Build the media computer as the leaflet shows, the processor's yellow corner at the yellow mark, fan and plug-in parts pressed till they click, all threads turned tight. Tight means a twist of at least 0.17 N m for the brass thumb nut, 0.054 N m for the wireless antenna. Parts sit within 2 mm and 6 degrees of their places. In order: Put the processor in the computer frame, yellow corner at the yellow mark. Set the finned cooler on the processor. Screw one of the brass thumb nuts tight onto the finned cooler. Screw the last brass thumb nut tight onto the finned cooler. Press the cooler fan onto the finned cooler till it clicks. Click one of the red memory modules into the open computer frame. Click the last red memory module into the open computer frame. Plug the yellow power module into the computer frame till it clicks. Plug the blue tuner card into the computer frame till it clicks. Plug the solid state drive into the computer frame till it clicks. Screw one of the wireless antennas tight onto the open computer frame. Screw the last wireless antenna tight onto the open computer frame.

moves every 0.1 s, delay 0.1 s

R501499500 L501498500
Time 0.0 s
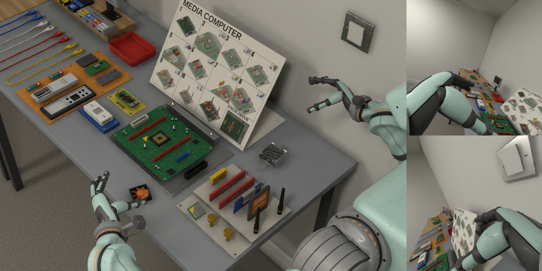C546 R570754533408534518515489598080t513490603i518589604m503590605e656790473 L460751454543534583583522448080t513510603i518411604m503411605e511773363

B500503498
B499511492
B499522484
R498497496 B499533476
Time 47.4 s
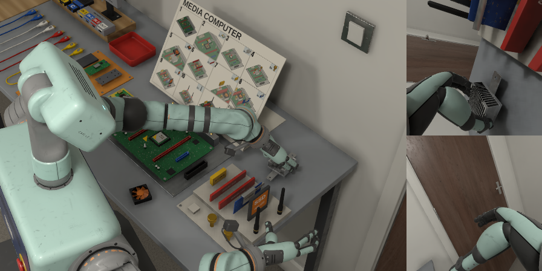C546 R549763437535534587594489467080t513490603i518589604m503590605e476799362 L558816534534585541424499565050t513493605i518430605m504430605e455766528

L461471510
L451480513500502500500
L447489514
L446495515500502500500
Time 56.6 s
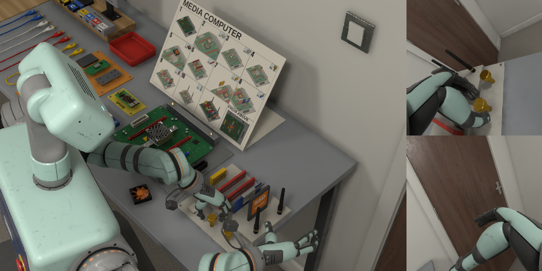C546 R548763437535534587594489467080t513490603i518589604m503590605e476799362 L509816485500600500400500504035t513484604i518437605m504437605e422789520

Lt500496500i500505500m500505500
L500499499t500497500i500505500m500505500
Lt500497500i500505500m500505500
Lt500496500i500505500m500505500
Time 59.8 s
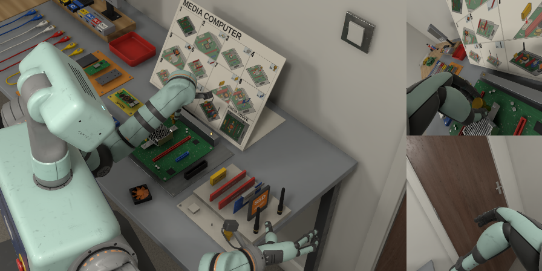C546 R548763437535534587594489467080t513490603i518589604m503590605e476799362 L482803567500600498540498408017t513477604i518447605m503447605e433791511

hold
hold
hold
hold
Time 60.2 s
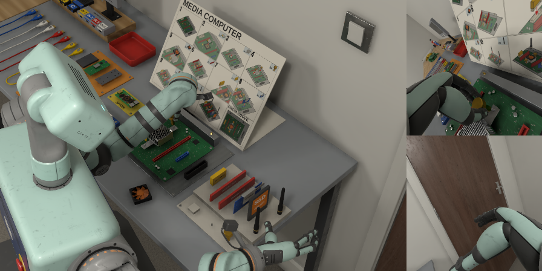C546 R548763437535534587594489467080t513490603i518589604m503590605e476799362 L481807569500600499545499411017t513477604i518447605m503447605e433791512

hold
L501500499
L502502499
L502503499500501501500
L500504500
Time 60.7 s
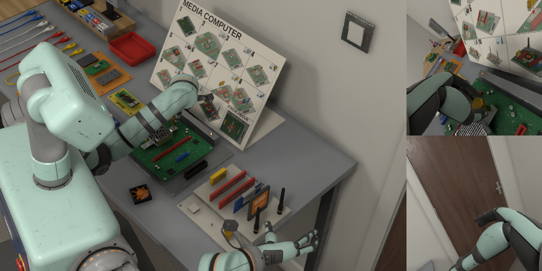C546 R548763437535534587594489467080t513490603i518589604m503590605e476799362 L482808569500600499545499411017t513477604i518447605m503447605e433791512

L499504500
L499504499
hold
hold
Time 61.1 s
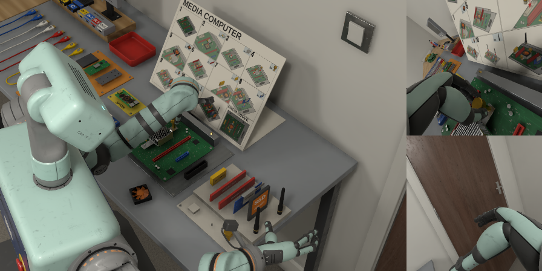C546 R548763437535534587594489467080t513490603i518589604m503590605e476799362 L482811569499600499544499410017t513477604i518447605m503447605e432791512

hold
L500498500501524499500t500489497i500507498
L499498499501549498500i500508498e432491537
L497499498500558499500i500506498m500504499
L497499498500559500500
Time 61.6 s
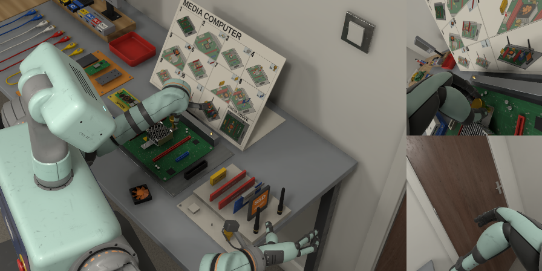C546 R549763437535534587594489467080t513490603i518589604m503590605e476799362 L482810570500600500521500402016t513477604i518448605m503447605e418789520

L498499498499558500500
L499499499499559500500
L499499499499559499500
L498499499499558499500
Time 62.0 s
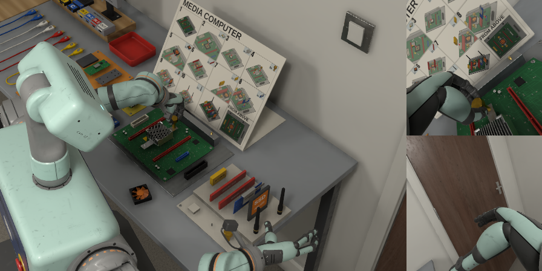C546 R548763437535534587594489467080t513490603i518589604m503590605e476799362 L482811569499600500438499422016t514476604i518448605m503447605e394774536

L498499500500558499500e499474518
L498499501500558499500
L499499501499558499500
L500499501499559500500t498490497i499507498m501505498
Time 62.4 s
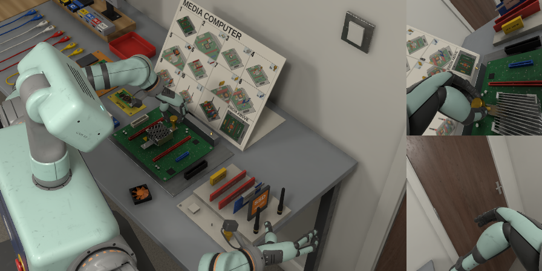C546 R548763437535534587594489467080t513490603i518589604m503590605e476799362 L482811568499600501400499509016t514476604i518448605m503447605e392762544

L500499500500559500500
L500499500500559499500
L500498500500558500500
L501498500500554501500t497492498i500505499m500503499
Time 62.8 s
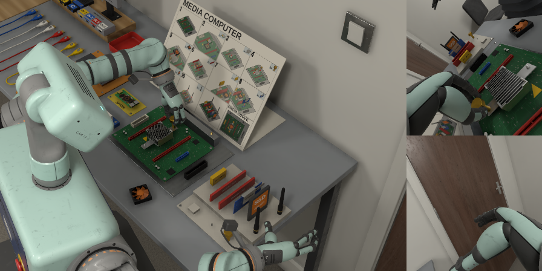C546 R548763437535534587594489467080t513490603i518589604m503590605e476799362 L481811569501600500444500583016t515476604i518448605m503447605e412760549

L501498500500534500500t499497500i500502500m500501500
L501498499501507500500t500501500i500499500m500499500
L501499498501477501500t500501500m500499500
L500499499500454500500t499502500i500498500m500498500
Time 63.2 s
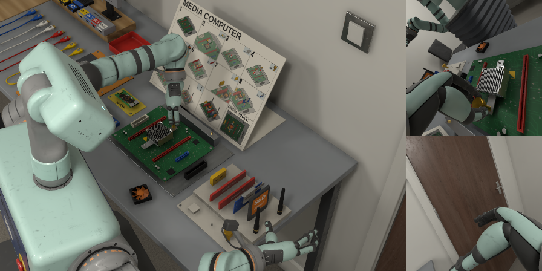C546 R548763437535534587594489467080t513490603i518589604m503590605e476799362 L481811569501600500489500599018t515477604i518446605m503447605e425756549

L499499499500445500500t499502500i500498500m500497500e448514494
L499498499500443500500i500497500m500497500
L500497499500442499500
L500498499500442499500m500498500
